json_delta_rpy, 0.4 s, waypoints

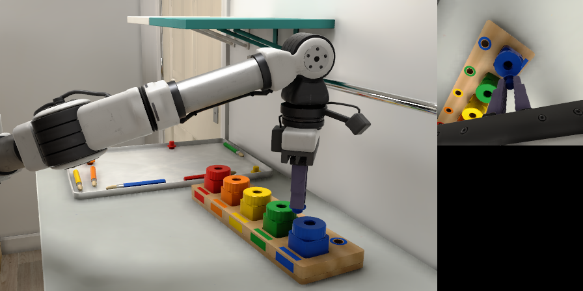R 743 -381 117, -1 1 -100, -60 -80 -1, 13. Base. Camera 355 -1025 402, 35 90 -26, 93 -36 1

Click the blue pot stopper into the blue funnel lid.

{"arm": {"position": {"x": 16.6, "y": -14.7, "z": -0.3}, "rotation": {"roll": -1.0, "pitch": -0.4, "yaw": 0.0}, "grip": 0.08}, "base": {"forward": -0.1, "left": -0.1, "turn_left": 0.0}}
